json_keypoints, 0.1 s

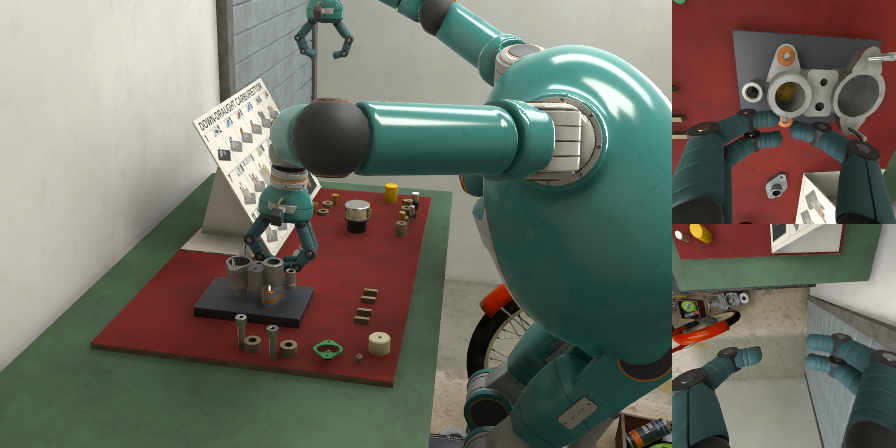R 540 -526 297, 1 0 -100, 100 1 1, 42, tips 0 -30 129, 12 29 130, -12 29 130. L 472 173 71, 9 5 -99, 100 -2 9, 7, tips 0 14 130, 12 -12 131, -12 -9 130. Base. Camera 188 1229 610, 16 -91 -39, -98 -18 2
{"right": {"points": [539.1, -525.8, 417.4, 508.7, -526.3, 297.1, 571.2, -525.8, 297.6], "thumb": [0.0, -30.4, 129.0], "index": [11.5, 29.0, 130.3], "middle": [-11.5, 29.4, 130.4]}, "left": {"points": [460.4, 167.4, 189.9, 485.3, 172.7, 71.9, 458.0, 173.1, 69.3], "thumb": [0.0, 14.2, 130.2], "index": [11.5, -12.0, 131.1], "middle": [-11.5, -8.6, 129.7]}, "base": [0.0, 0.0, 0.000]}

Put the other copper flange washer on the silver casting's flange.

{"right": {"points": [539.0, -525.7, 417.4, 508.9, -526.3, 297.2, 570.9, -525.7, 297.6], "thumb": [0.0, -30.0, 129.0], "index": [11.5, 28.9, 130.4], "middle": [-11.5, 29.1, 130.3]}, "left": {"points": [460.7, 168.3, 184.9, 481.3, 173.0, 66.4, 461.4, 173.3, 64.6], "thumb": [0.0, 11.7, 128.8], "index": [11.5, -7.8, 129.2], "middle": [-11.5, -8.9, 129.9]}, "base": [0.1, 0.0, 0.000]}
